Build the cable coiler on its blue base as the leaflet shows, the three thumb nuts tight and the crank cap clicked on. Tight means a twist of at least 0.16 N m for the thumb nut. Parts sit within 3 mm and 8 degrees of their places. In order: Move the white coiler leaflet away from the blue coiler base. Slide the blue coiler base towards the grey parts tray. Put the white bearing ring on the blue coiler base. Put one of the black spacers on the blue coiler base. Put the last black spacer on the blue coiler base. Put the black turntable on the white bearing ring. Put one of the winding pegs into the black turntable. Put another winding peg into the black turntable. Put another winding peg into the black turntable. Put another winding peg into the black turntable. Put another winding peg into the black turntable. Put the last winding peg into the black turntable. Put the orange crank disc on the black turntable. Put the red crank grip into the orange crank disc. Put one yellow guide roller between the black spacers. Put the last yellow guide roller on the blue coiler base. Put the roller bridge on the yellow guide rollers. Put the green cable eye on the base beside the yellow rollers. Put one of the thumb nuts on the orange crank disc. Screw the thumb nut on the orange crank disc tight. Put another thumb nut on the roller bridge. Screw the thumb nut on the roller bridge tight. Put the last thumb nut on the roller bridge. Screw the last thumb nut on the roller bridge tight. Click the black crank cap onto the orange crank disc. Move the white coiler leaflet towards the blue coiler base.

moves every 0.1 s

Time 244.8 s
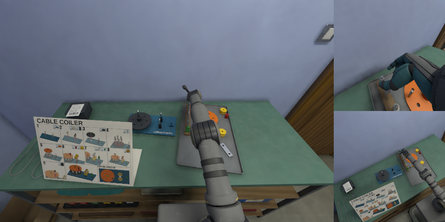C542 R542642446465576555584500554024t513514604i513565606m505536562e534590328

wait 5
R500499500
hold
hold
hold
R500501501t500505500i500494500
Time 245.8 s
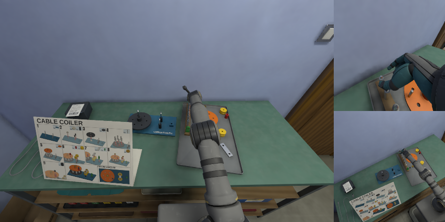C542 R542642446465576555585500553024t513514604i513565606m505536562e534591328

R499502503
R499506507t500505500
R498509510t500504500i501495499
R498515511t500501500i500499500
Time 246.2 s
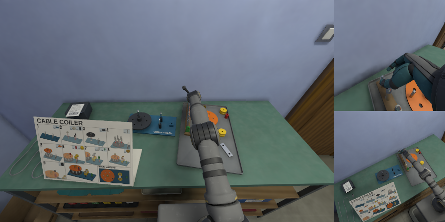C542 R542644448465576555585500553016t513519604i513559606m505536562e535594329

R498519510501500501500
R499521507
R499520504
R500516502
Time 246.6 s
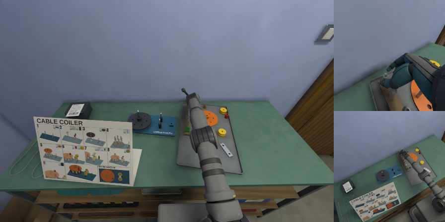C542 R541650450465575555585500553016t513519604i513559606m505536562e536602331

R500511500500500500500
R501506500
hold
hold
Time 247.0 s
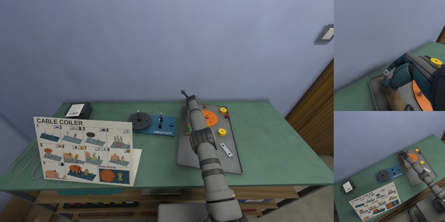C542 R541653450465575555585500553016t513519604i513560606m505536562e536604332

hold
hold
Rt500504500i500494500
hold
Rt500504500i500493499
